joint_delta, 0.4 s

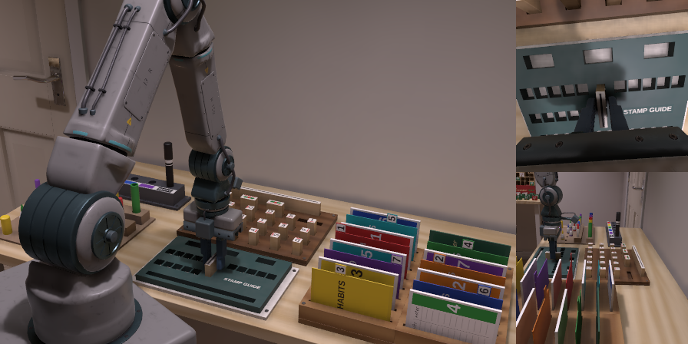R joints -21 36 -1 130 3 14 -6, 411 129 840, 0 0 -100, 39 -92 0, 20. Torso joints 559. Base. Camera -271 -719 1532, 63 66 -41, 73 -69 1

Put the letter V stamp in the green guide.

R488458489497509545523500 B500500500
